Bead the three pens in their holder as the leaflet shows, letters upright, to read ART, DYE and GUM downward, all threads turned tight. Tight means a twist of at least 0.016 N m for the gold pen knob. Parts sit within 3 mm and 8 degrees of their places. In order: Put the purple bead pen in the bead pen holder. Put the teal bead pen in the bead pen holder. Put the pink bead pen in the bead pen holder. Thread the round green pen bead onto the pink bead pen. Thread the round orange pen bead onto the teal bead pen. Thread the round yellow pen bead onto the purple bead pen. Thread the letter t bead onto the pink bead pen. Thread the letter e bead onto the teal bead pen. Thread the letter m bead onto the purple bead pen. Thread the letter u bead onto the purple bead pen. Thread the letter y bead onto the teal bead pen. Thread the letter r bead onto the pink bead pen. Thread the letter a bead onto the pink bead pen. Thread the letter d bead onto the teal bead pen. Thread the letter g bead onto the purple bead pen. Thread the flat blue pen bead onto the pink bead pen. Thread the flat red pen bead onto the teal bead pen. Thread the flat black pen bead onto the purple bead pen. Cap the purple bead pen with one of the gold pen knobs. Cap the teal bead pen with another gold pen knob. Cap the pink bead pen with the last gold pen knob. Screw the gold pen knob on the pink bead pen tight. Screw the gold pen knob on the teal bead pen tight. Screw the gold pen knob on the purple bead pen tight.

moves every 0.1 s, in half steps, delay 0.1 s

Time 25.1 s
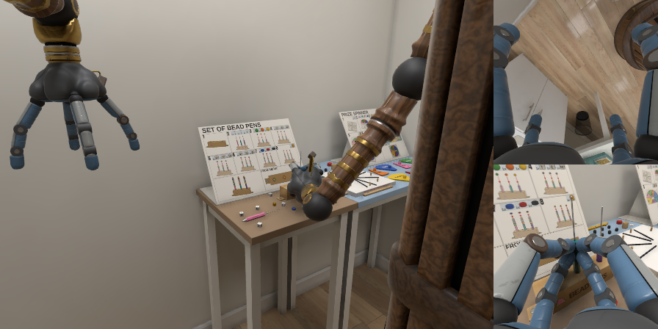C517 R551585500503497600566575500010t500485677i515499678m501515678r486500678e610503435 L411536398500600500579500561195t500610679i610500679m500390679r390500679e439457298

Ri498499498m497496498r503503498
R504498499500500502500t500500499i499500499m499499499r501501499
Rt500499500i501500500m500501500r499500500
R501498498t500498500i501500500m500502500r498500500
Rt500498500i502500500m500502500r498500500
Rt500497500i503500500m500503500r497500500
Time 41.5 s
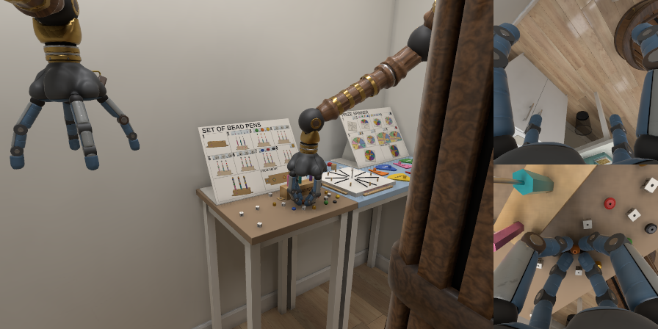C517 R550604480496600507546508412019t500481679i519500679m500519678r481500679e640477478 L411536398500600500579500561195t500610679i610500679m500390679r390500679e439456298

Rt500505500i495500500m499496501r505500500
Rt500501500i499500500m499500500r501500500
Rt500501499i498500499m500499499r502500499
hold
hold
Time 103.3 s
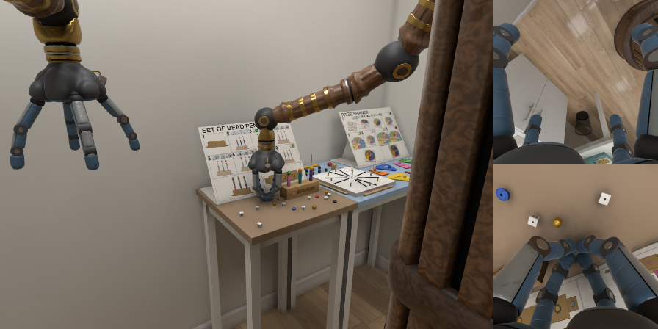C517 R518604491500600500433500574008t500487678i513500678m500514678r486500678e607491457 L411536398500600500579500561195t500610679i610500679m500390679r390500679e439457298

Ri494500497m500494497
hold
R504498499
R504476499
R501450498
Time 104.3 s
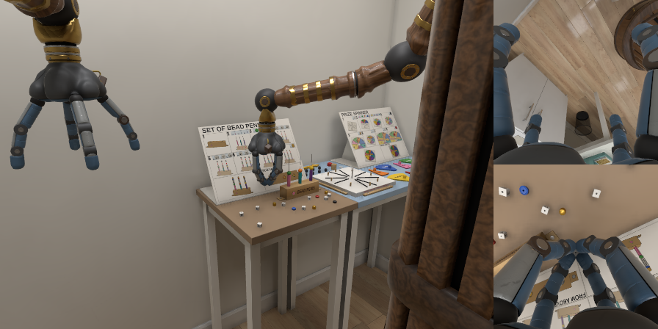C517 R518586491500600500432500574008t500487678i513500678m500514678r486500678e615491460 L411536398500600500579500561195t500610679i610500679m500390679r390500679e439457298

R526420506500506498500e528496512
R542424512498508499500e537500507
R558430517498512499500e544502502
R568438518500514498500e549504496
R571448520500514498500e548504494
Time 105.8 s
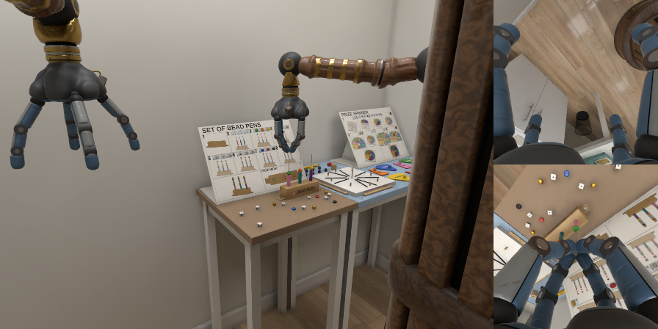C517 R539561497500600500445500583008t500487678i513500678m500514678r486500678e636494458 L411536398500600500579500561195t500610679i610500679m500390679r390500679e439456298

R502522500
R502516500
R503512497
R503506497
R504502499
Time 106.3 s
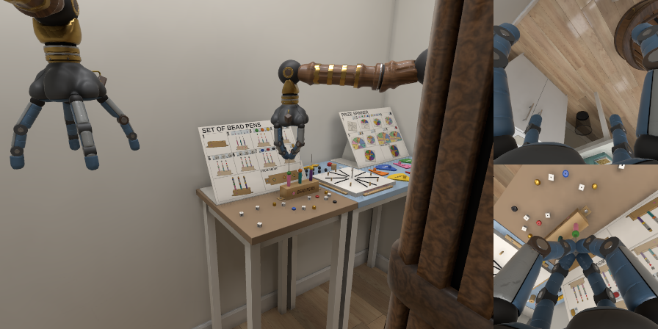C517 R539566497500600500445500583008t500487678i513500678m500514678r486500678e635495456 L411536398500600500579500561195t500610679i610500679m500390679r390500679e439456298

hold
hold
R502512500
R502526500
R503532497
R504528499t500503499i496500498m500496498r505499498
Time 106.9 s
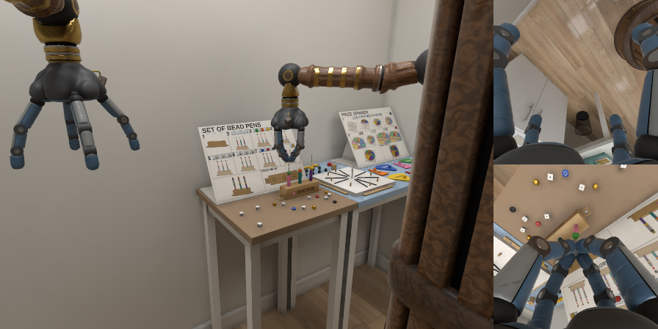C517 R538570497500600500445500583008t500487678i513500678m500514678r486500678e634495455 L411536398500600500579500561195t500610679i610500679m500390679r390500679e439457298

R504516499t500501499i498500499m500498499r502500499
Rt500499500i501500500m500501500r499500500
Ri501500500m500501500r499500500
Rt500498500i502500500m500502500r498500500
Rm500502500
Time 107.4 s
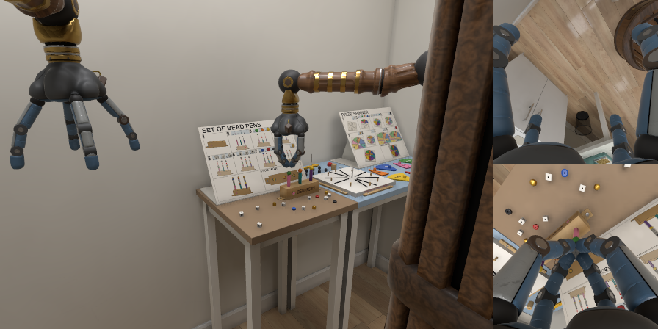C517 R539574497500600500445500583010t500486679i514500679m500516679r484500679e634496454 L411536398500600500579500561195t500610679i610500679m500390679r390500679e439456298

hold
Rt500498500i502500500
Rr499500500
Ri502500500
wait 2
R502470500t500497500i503500500m500502500r498500500e502490516
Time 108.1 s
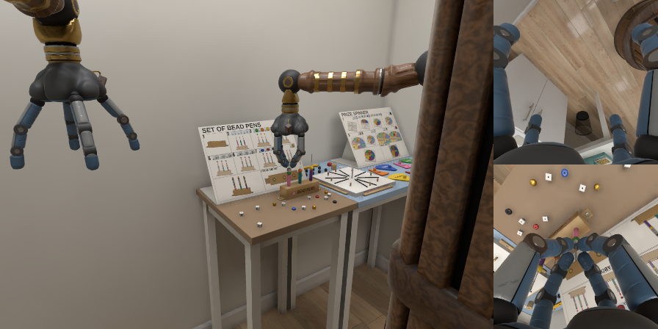C517 R539574497500600500445500583015t500483678i517500678m500518679r482500679e634496454 L411536398500600500579500561195t500610679i610500679m500390679r390500679e439457298

R503442495
R509438479500496500500
R516454455498490500500
R523496435498484500500e526516471
R528536423500480500500e529522458
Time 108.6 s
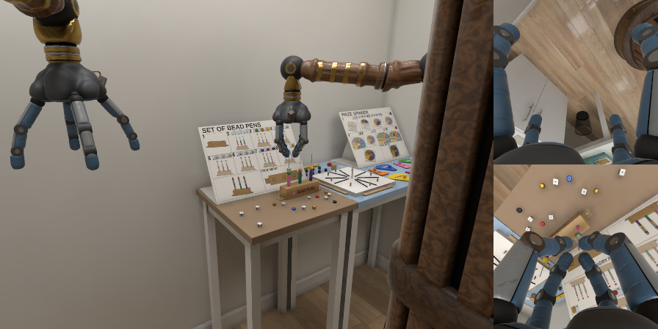C517 R540562493500600500442500581020t500480678i520500678m500519679r481500679e638496454 L411536398500600500579500561195t500610679i610500679m500390679r390500679e439456298

R527558419500480498500e527522450
R526566423498480499500e524518455
R522576437498484500500e519512467
R518580454500488500500
R510572473
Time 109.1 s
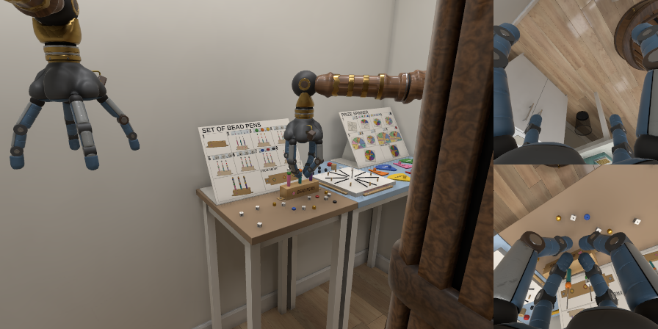C517 R547578473500600500429500570020t500480678i520500678m500519679r481500679e646502441 L411536398500600500579500561195t500610679i610500679m500390679r390500679e439456298

R505554488
R503528497
hold
R504498499
hold
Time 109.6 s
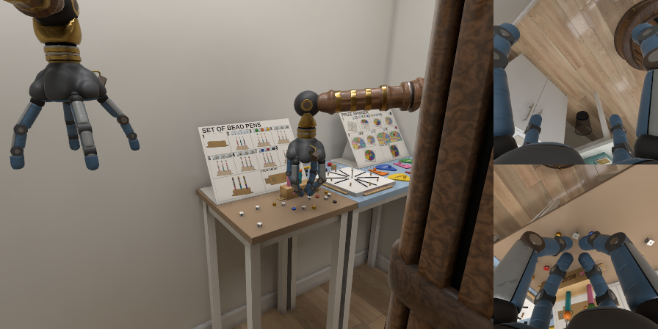C517 R547590470500600500427500568020t500480678i520500678m500519679r481500679e646503439 L411536398500600500579500561195t500610679i610500679m500390679r390500679e439456298

R504502499
R502518500
R502536500
R501542498500498500500
R501540498
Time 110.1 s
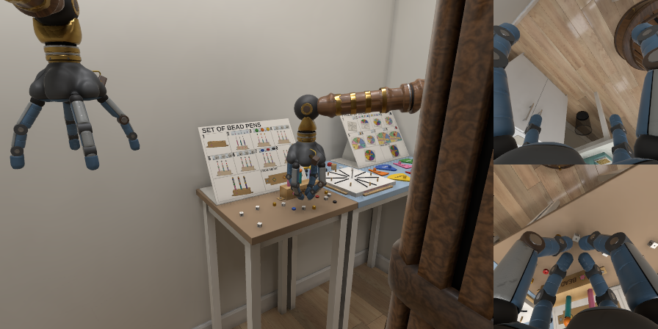C517 R548594470500600500427500568020t500480678i520500678m500519679r481500679e645503438 L411536398500600500579500561195t500610679i610500679m500390679r390500679e439456298

R502532500
R504522499
R501518498
R501518498
R502510500
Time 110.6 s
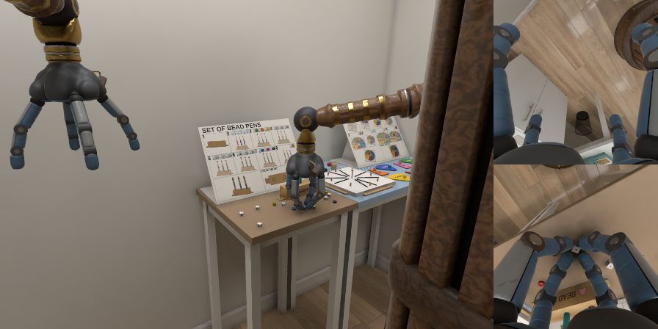C517 R548603469500600500426501567020t500480678i520500678m500519679r481500679e643504437 L411536398500600500579500561195t500610679i610500679m500390679r390500679e439456298

hold
Rt500504501i496500501m500496501r504501501
hold
Rt500504500i496500500m500496500r504501500
Rt500506500i494500500m500494500r506500500
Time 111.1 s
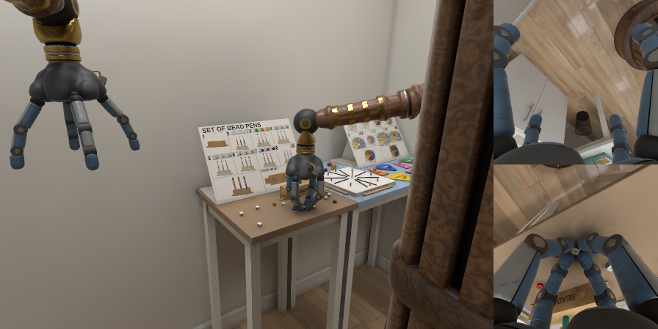C517 R547604469500600500426500567014t500483679i517500679m500516679r484500679e642504437 L411536398500600500579500561195t500610679i610500679m500390679r390500679e439456298

Ri494500500m500494500r506500500
Rt500503500i497500500m500497500r503500500
Rt500503497i495500496m500495496r505500496
Rt500505496i492500494m500492494r508500494
Rt500505496
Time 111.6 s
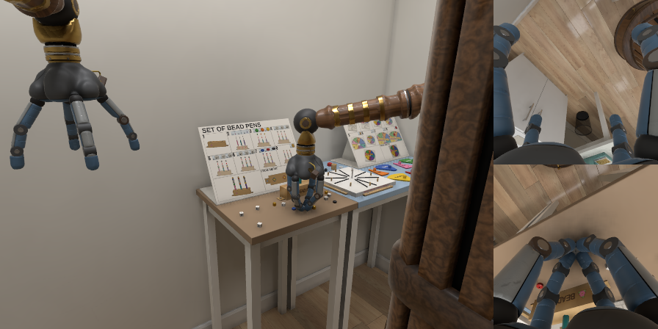C517 R547604469500600500426500567008t500486679i515500679m500514679r487500679e642504437 L411536398500600500579500561195t500610679i610500679m500390679r390500679e439456298

Ri493500496m500493496r507500496
R504502499
hold
hold
R504474499
R504446499
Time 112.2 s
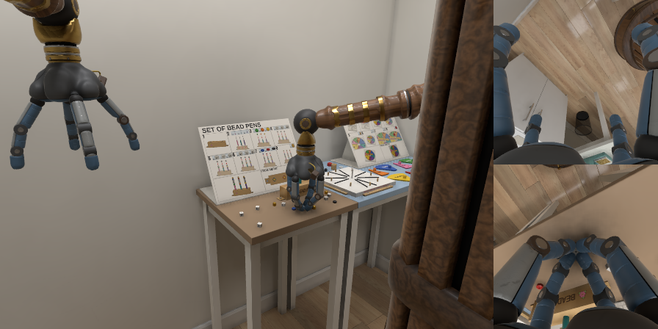C517 R547604469500600500426500567008t500486678i514500678m500513678r487500678e642504437 L411536398500600500579500561195t500610679i610500679m500390679r390500679e439456298

R503424503500502500500
R503416505
R504414517500504500500
R506416533500508498500e502490526
R508422550498514499500e495488530
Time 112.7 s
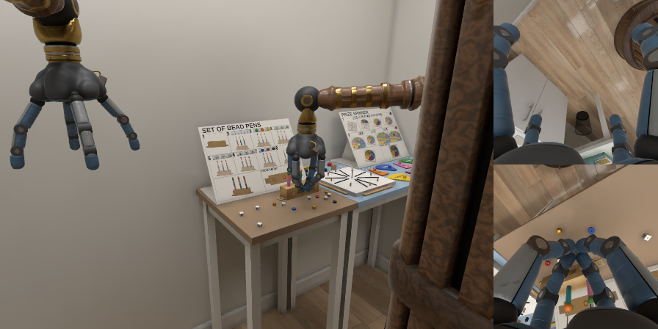C517 R548585471500600500427499569008t500486678i514500678m500513678r487500678e647502439 L411536398500600500579500561195t500610679i610500679m500390679r390500679e439456298

R508428564498518500500e489488531
R508434576500520500500e486484536
R510438582500522500500e486480543
R509442580500522500500e485478547
R511448578502520500500e487476547
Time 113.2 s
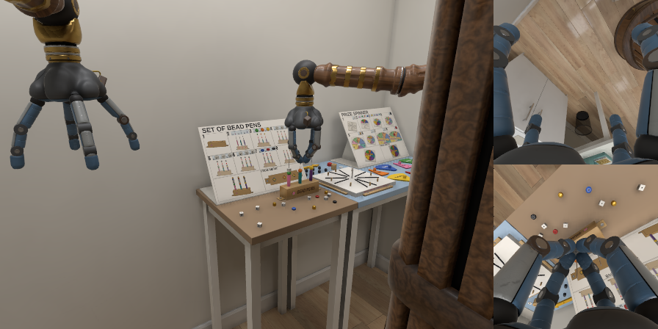C517 R549566490500600499440501580008t500486678i514500678m500513678r487500678e645498448 L411536398500600500579500561195t500610679i610500679m500390679r390500679e439456298

R509468562502516500500
R506490542500510502500
R504500517
R503500503502502500500
R504498499
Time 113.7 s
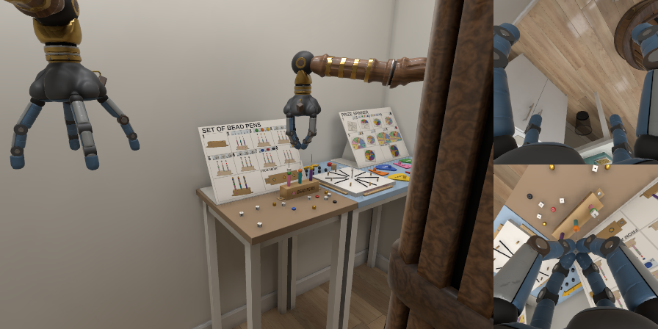C517 R551559504500600499450501587008t500486678i514500678m500513678r487500678e643494456 L411536398500600500579500561195t500610679i610500679m500390679r390500679e439456298

hold
hold
hold
R502514500
R502528500
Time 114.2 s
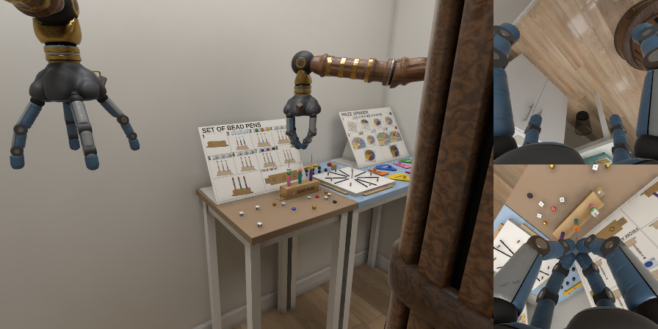C517 R551559504500600500451500587008t500486678i514500678m500513678r487500678e643494456 L411536398500600500579500561195t500610679i610500679m500390679r390500679e439456298

R501530498
R501522498
R503516497
R504512499
R502508500
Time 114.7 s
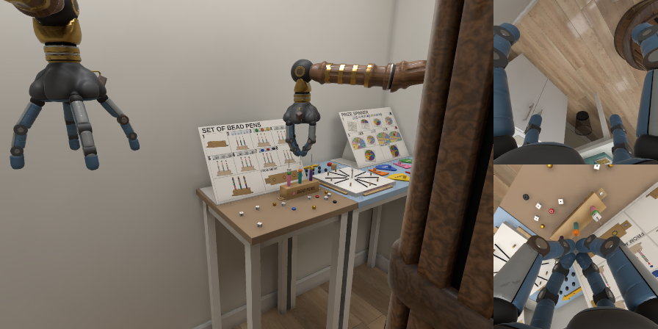C517 R551566504500600500451501587008t500486678i514500678m500513678r487500678e642496454 L411536398500600500579500561195t500610679i610500679m500390679r390500679e439456298

hold
hold
hold
R504490499
R504476499e503494512
R504464499e504492516
